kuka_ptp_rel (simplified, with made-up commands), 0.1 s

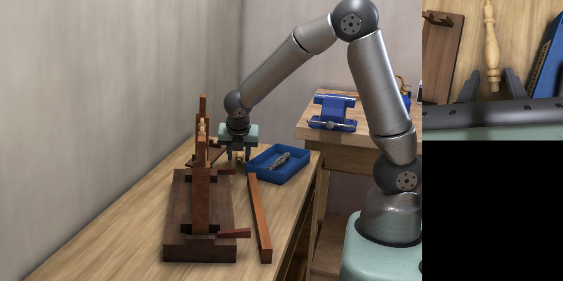R joints -19 17 -26 121 -35 40 99, 472 -136 24, 9 -49 -87, -98 -20 1, 40. Torso joints 247. Base. Camera 134 1178 568, 29 -89 -34, -95 -31 2

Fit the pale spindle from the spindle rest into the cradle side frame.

PTP_REL {A1 0.70, A2 -0.89, A3 0.30, A4 -0.90, A5 1.43, A6 1.36, A7 -1.68}
